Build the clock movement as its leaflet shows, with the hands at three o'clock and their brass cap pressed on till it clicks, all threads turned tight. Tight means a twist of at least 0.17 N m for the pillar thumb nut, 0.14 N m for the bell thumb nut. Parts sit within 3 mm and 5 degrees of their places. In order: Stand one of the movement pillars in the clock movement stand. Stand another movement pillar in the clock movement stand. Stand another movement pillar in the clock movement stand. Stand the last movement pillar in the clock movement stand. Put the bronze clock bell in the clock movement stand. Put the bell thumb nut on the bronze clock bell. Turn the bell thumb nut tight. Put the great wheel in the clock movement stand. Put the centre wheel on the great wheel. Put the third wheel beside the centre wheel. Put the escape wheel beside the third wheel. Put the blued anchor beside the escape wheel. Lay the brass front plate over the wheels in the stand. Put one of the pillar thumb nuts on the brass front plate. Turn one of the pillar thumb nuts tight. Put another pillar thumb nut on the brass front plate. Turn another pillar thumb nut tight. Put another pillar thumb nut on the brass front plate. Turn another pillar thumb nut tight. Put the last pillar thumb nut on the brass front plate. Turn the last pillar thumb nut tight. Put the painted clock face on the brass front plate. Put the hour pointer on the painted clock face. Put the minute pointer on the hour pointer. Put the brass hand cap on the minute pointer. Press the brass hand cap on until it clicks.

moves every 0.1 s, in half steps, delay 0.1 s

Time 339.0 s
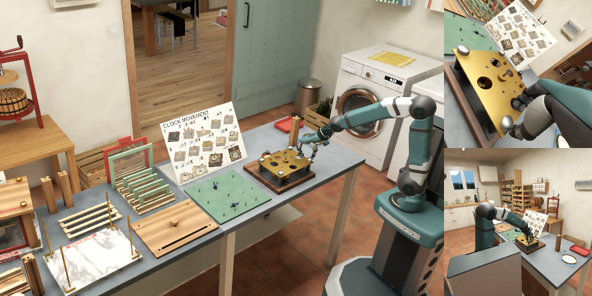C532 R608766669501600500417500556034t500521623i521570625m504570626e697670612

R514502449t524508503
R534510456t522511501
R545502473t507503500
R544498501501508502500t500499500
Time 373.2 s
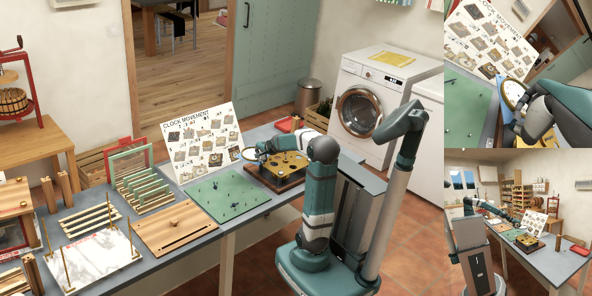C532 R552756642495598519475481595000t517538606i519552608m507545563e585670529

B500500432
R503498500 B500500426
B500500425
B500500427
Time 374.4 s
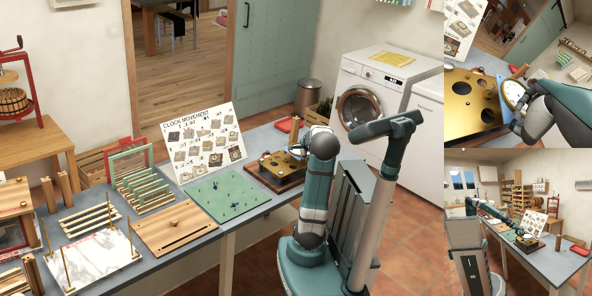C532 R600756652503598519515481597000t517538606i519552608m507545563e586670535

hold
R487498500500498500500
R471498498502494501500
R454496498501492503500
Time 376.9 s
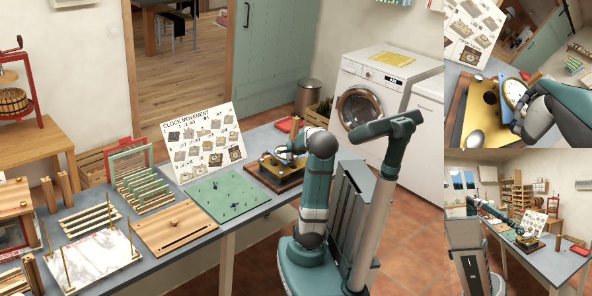C532 R585761651498598519506482598000t517538606i519552608m507545563e585670537

R500488500
hold
hold
hold
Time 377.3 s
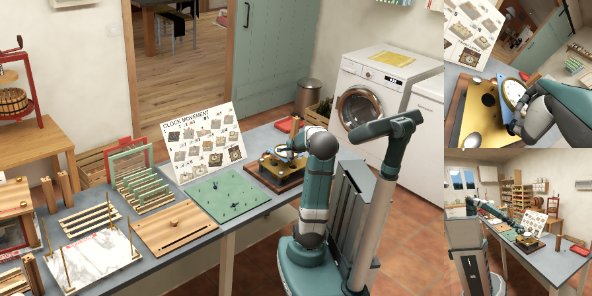C532 R585759651498598518506482598000t517538606i519552608m507545563e585670536

R500504500498498499500
R500510500
R500516500498498499500
R500516500
R500512500
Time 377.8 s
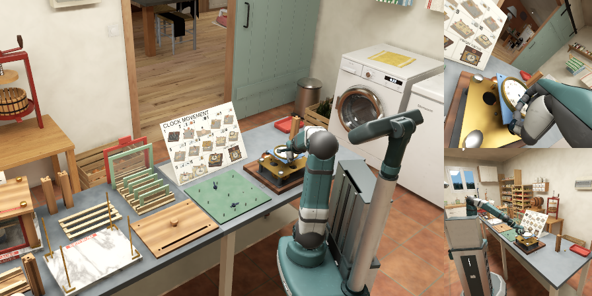C532 R585760651499598517505483598000t517538606i519552608m507545563e585670537

hold
hold
hold
hold
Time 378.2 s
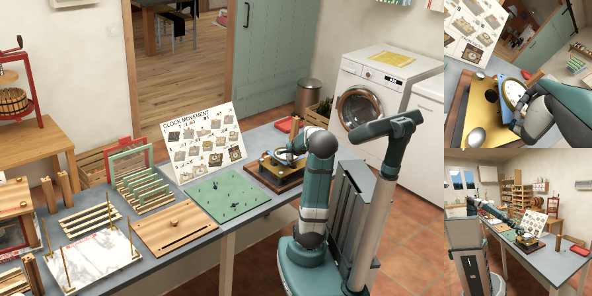C532 R585762651499599517505483598000t517537606i519552608m507545563e585670538

hold
R500496500
Rt504515493i504483484
hold
hold
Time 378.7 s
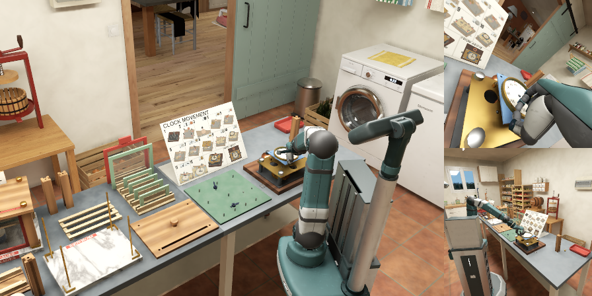C532 R585762651499599517505483598000t517537606i519552608m507545563e585670538

R499508502501498498500
R499516502
R499522502501498498500
R500522500501498498500
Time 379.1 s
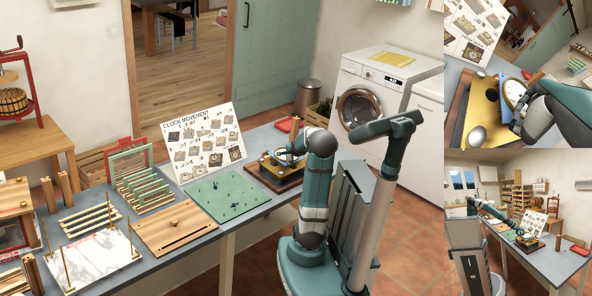C532 R585764651500599517504483598000t518537607i519551607m507545563e585670539

R500520500501498498500
R500516500
Rt504517491
R498502499
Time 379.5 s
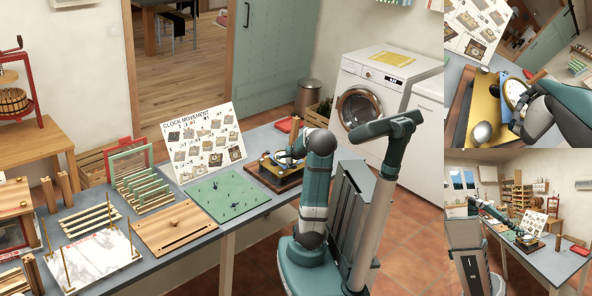C532 R585768652501598517503483598000t518537607i520551607m507545563e586671541

hold
hold
R502498501499498497500
R501496503500496496500
hold
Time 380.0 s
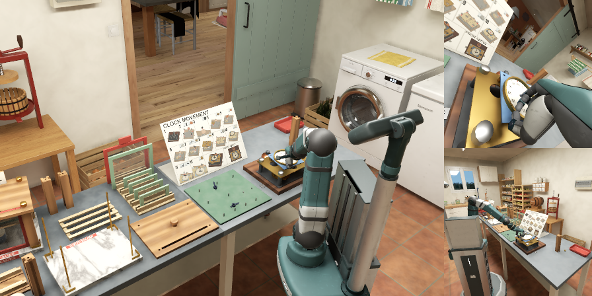C532 R585768651501598517502483598000t518537607i520551607m507545563e586671541

R498498499
R499500497501502503500
R499500497500504504500
R499498497500504504500
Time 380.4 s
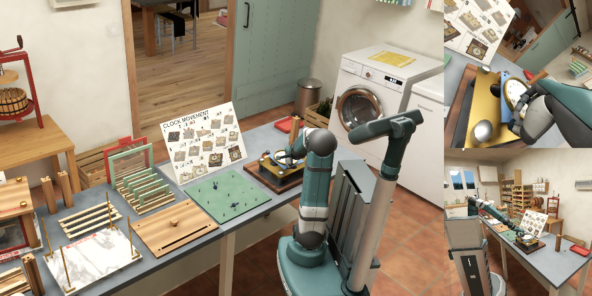C532 R585768651502598517501482598000t519536607i520551607m507545563e585671541

R500498500500504504500
hold
R502500501
R502498501501498498500
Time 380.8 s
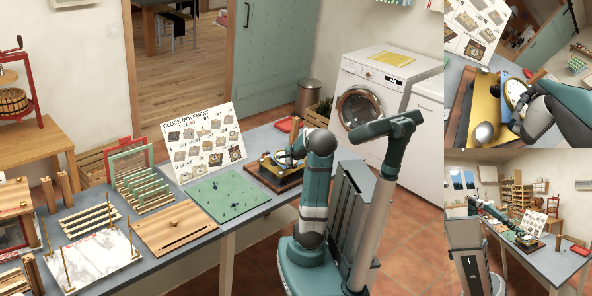C532 R585768651499599517504483598000t519536607i520551607m507545563e586671541

R501498503
hold
R497500501501502503500
Rt503517490i504484486
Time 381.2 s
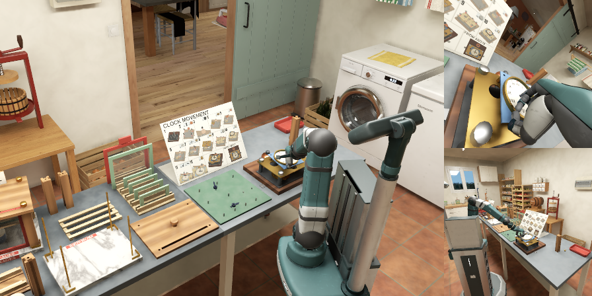C532 R585768652500598517503483598000t519536607i520551607m507545563e586671541

R498500499
R501498498500496496500
R504498497499494493500
R504498500499494493500
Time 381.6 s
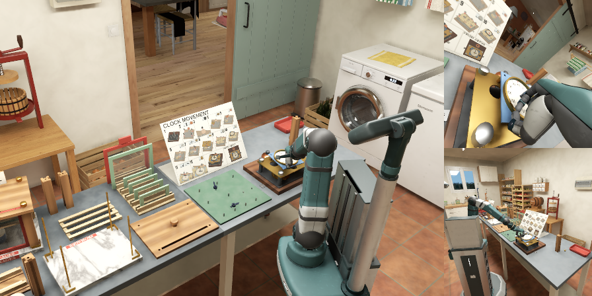C532 R584768651500598517503483598000t519536607i519551607m507545563e586671541

hold
R499500502501502503500
R498500499502504505500
R498500499
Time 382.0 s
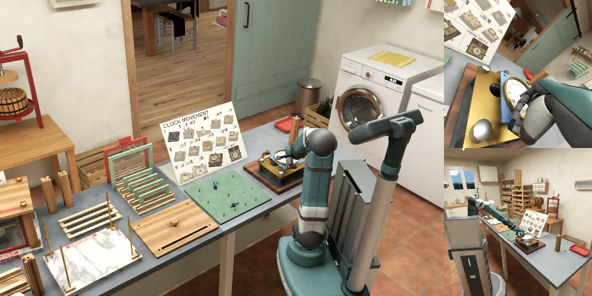C532 R585768652502598517501483599000t519536607i519551607m507545563e586671541

hold
hold
R500492500
R500486500
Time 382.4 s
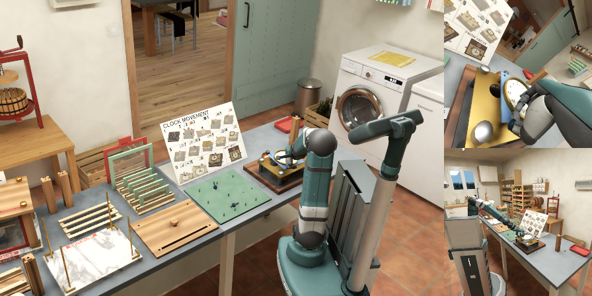C532 R585768651501598518502482598000t519536607i519551607m507545563e586671541

R500482500
R500484500
R500490500
hold
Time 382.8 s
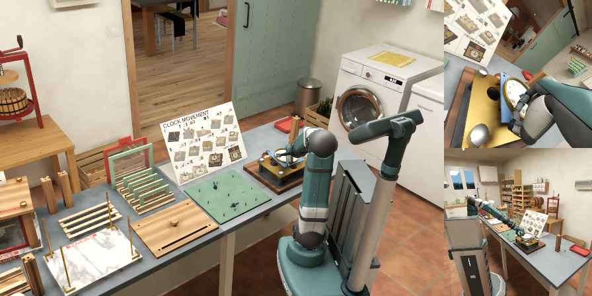C532 R585765652501598518502482598000t519536607i519551607m507545563e585670540

R500498500
hold
R500498500500500500500
R500500500499498497500
R500502500497494494500t502518489i504485487
R502504501495492493500
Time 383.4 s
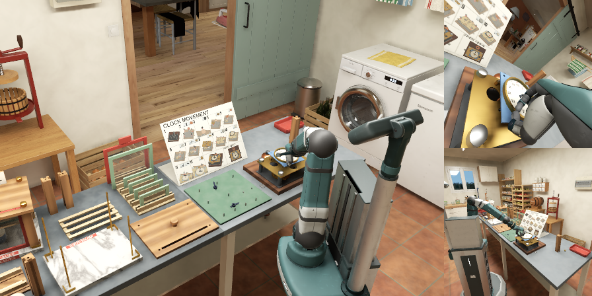C532 R585764652501599517502483599000t519536607i519551607m507545563e585670540

R502504501495492493500
R502504501497494494500
R500506500497496496500
R500510500
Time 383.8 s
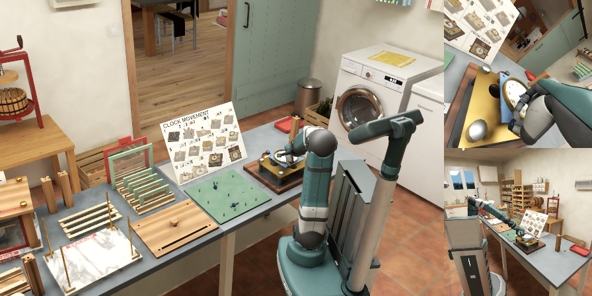C532 R585765652505599514496486599000t518536607i519551607m507545563e585671541

R500512500
hold
hold
R500500500
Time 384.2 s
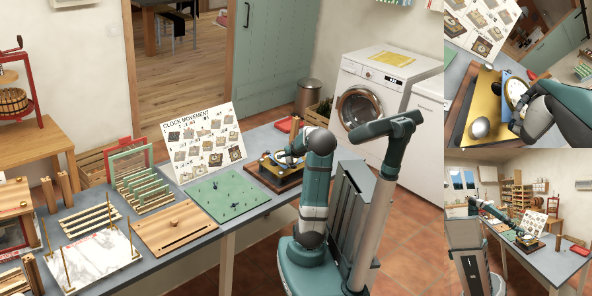C532 R585767652506599513495487599000t519536607i519551607m507545563e586671542

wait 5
R502500501
hold
hold
R500500500
R500500500501498498500
R501498503500494496500
R501496503500494496500
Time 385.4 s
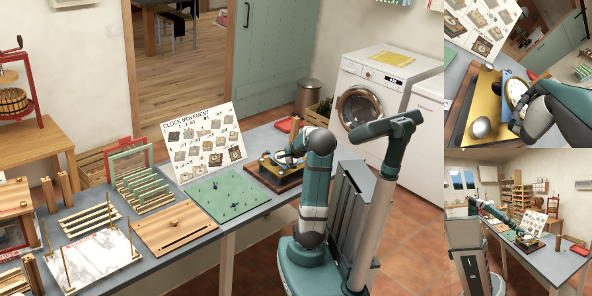C532 R585768652506599513495487599000t519536607i519551607m507545563e585671542

hold
R500498500500500500500
R499500497501504503500
R499500497502506505500
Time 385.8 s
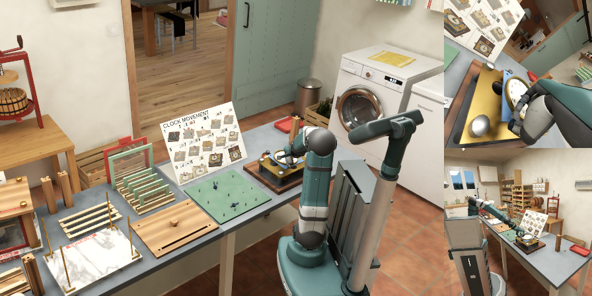C532 R585767652508599513492487599000t519536607i519551607m507545563e585671542

R501500498501508507500
hold
R504500502
hold
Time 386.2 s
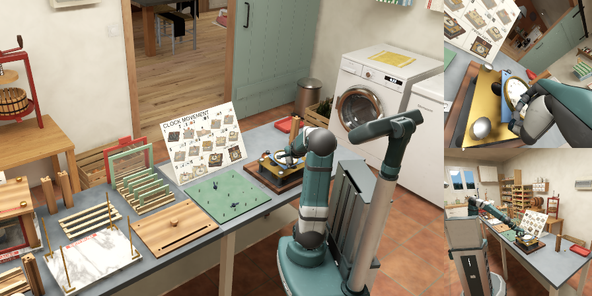C532 R585767651504599513497487599000t519536607i519551607m507545563e586671542

R503498504500496496500
R500498504
R498498504499502502500t501518488i503485488
R496500503500504504500
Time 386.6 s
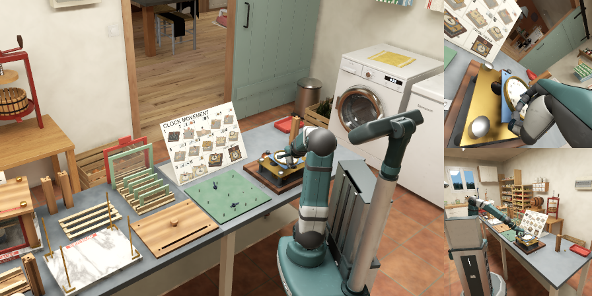C532 R586767651506599513495487599000t519536607i519551607m507545563e586671542

R496500500
R498500499501498498500
R505498498500492491500
R507498499501490489500
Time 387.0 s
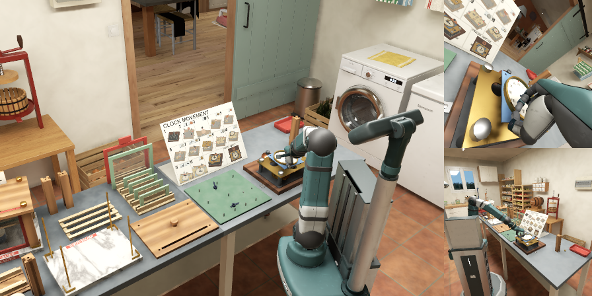C532 R585767651505599513497487599000t519536607i520551607m507545563e585671542

R505498503
R501500503500500500500
R497500501500504504500
R497500501500504504500
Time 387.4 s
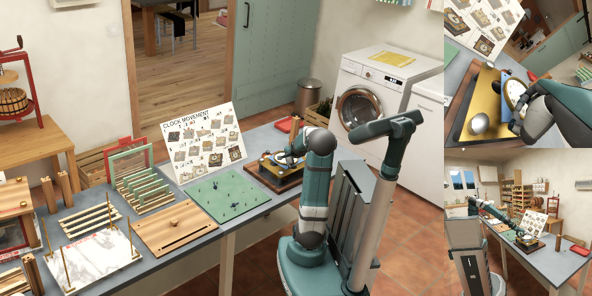C532 R586767651508599514492487599000t519536607i520551607m507545563e586671542

hold
hold
R497502501
R496504503t501514491i502489492
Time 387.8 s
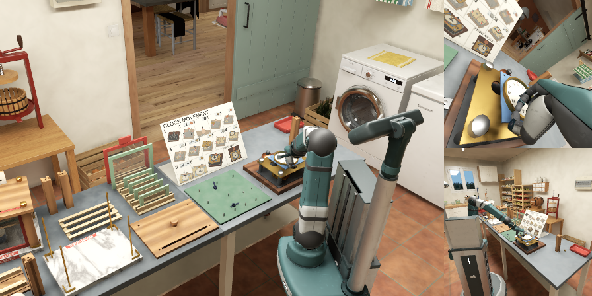C532 R586767651507599513494487599000t519536607i520551607m507545563e586671542

Rt500505497i500496497
Rt500499500i500501500
Rt501497500i500503500
R499502502t501495501i500506500
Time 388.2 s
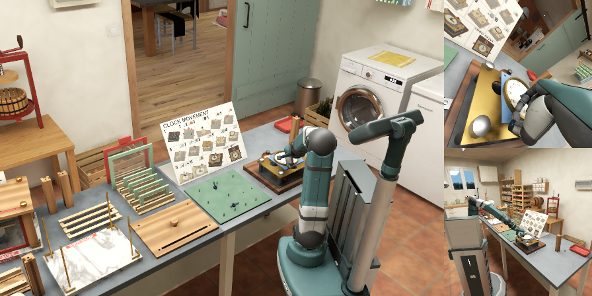C532 R585768652507599513494487599000t518535607i519550607m507545563e586671543

Rt501492500i499512501m500499505
Rt500493499i499509501m500498507
Rt499494499i499506501m500498508
Rt499497499m500500506
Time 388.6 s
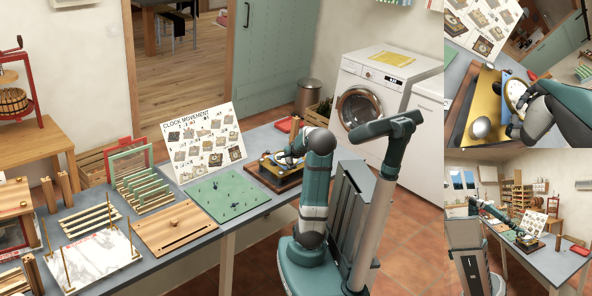C532 R585768652507599513494487599009t518528607i519561607m507543567e585671543

Rm500501504
Rt499500500
Rt499501500m500500502
Rt499502500
R500496500
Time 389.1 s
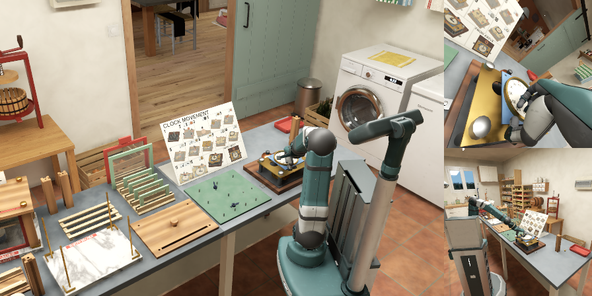C532 R585768652507599513494487599012t517526606i518562608m507544574e585671543

R498476499t500502499
R495454497500498500500t500494500i499508500
R479450484499492497500
R461460470497486496500t500496501i499507500
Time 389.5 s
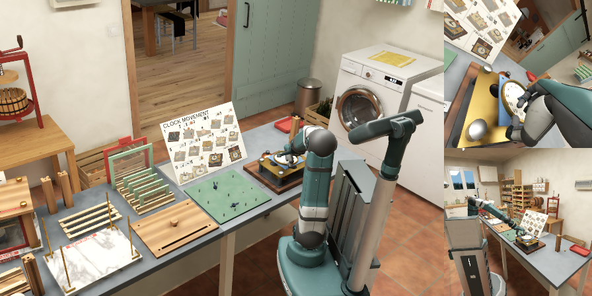C532 R585764652507599513494487599011t517527606i518564608m507543574e585670540

R438478455497478494500i499503500
R423490445498472492500
R414500440498468490500
R412506439498466492500
